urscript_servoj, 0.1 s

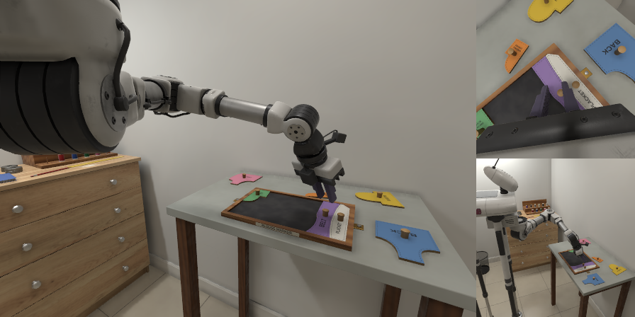R joints -44 97 100 124 118 65 -69, 728 -154 66, 48 -17 -86, -34 -94 0, 25. Torso joints 663. Base. Camera 168 -293 282, 77 60 -21, 61 -79 -1
servoj([-0.7656, 1.7000, 1.7405, 2.1622, 2.0615, 1.1264, -1.2062])
rq_move(198)
set_torso([0.663])
set_base([0.000, 0.000, 0.0000])

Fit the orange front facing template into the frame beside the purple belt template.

servoj([-0.7979, 1.7098, 1.7227, 2.0773, 1.9760, 1.0344, -0.9864])
rq_move(163)
set_base([0.000, 0.000, -0.0001])
